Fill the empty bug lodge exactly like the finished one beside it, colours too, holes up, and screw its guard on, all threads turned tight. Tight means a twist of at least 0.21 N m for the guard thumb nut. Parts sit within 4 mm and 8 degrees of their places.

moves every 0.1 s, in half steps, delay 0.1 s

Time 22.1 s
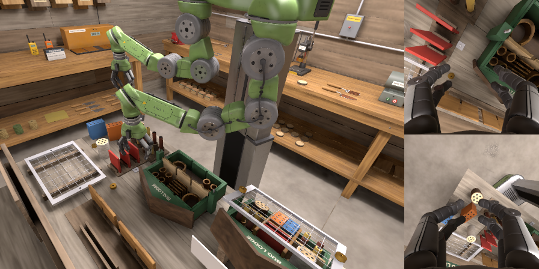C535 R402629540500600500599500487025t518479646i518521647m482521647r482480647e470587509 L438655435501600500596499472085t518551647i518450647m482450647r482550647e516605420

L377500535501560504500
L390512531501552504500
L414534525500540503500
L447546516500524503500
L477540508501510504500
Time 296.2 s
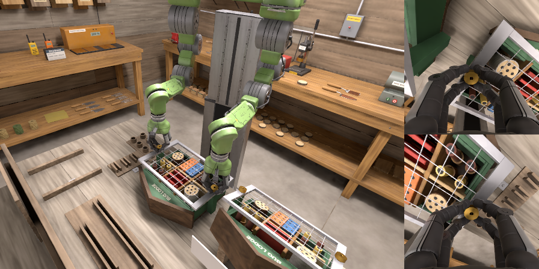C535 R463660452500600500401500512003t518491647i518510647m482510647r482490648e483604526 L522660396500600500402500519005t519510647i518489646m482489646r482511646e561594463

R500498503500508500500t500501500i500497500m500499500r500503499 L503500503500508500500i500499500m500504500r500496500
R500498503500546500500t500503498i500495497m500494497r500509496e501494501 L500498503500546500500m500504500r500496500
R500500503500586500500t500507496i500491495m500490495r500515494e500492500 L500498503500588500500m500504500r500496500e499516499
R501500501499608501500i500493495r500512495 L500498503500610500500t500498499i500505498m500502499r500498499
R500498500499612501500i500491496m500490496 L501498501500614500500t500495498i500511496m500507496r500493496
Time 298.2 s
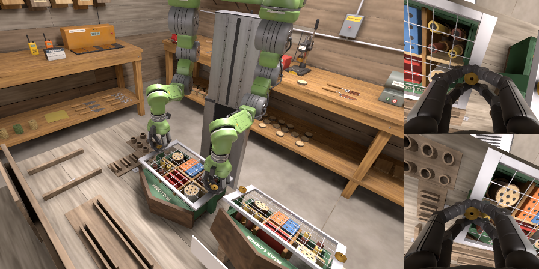C535 R463660452500600500588500452000t519494646i518505645m482507646r482495645e482615524 L522660396500600500581500442000t519506645i518494645m482495646r482506646e560607462

R499496501500612500500 L501498504499614499500m500512494
R500498500500612500500 L500498503499614499500
R500498500500612500500 L500498503500614500500t499494497
R499496501500612500500 L500498503500614500500
R500496503500614500500t499506498i500493497m500492497r500507497 L500498503500612500500
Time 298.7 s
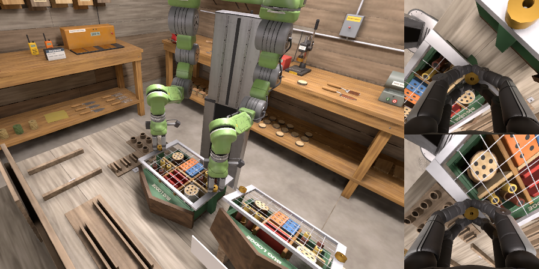C535 R463660452500600501504500400000t519494646i518505645m482507646r482495646e482619523 L522660396500600500490500400000t519506645i518495645m482495646r482506646e560611462

R500498500500612500500t499501500i500499500m500498500r500500499 L500498503500612500500t500498499i500506497m500506497r500492496
R500498500500604500500t500496501i500505501m500504501r500494501 L500498503500606500500t500505501i500496500m500496500r500502499
R500498503500566500500t500493500i500509501m500508501r500491501 L500498503500568500500t500509501i500490501m500489500r500509500
R501498504500526500500t500491500i500511501m500509501r500488501 L500498503500526500500t500510501i500489501m500489501r500509500
Ri500509500m500506500r500489500 Lt499508501i500490501m500490501r500508501
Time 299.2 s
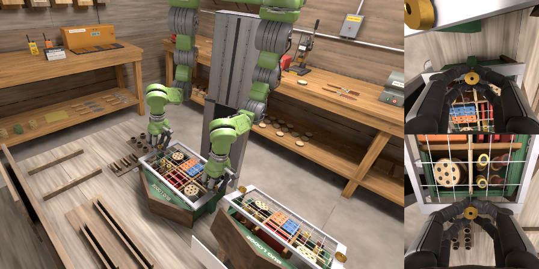C535 R462660452501600500431500428007t519488647i518511646m482512647r482489646e482622522 L522660396500600500421500439008t519513646i518489646m482489646r482511646e560613461

Ri500504500r500494500 Lt500503501i500496501m500496501r500504501
R501500501500492500500r500499500e500498500 L501500501500492500500e499508499
R500500500500454500500r500502500e501494501 L501500501500454500500t500499500i500501500
R501500501500412500500t500501500 L500498500500410500500m500501500
R501500501500392500500 L501498501500390500500
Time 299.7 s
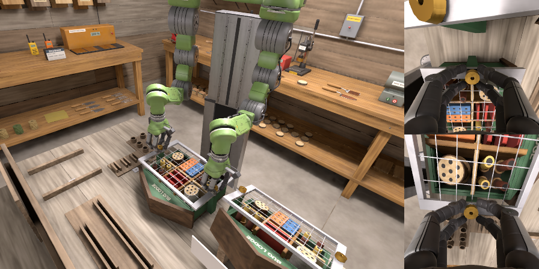C535 R463660451500600500448501415018t519483647i518517647m482516647r482482646e482621522 L522660396500600500436500423018t519517647i518483647m482483647r482517647e560614461

R500500503500388500500 L503500503499386499500
R500498503500388500500 L501498501499386499500e500496500
R500498503500388500500 L500498503500386500500
R501500501500388500500 L499498501500386500500
R501500501500388500500 L501500501500386500500
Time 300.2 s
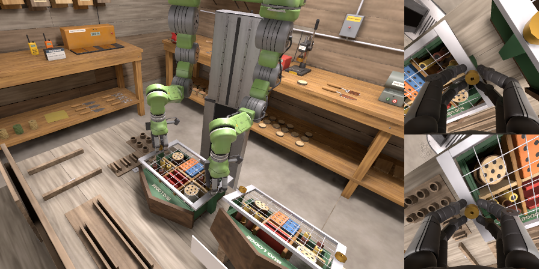C535 R462660452500600501546501411017t519484647i518517647m482516647r482483646e482618523 L522660396500600500535500406018t518517647i518483647m482484647r482517647e560611461

R501498501499388499500 L501498501499386501500
R501498501499388499500 L501498501499386501500
R501498501499390501500 L500498503500388500500
R500498503499390501500 L501500501500386500500
R501498501500388500500 L501498501500386500500
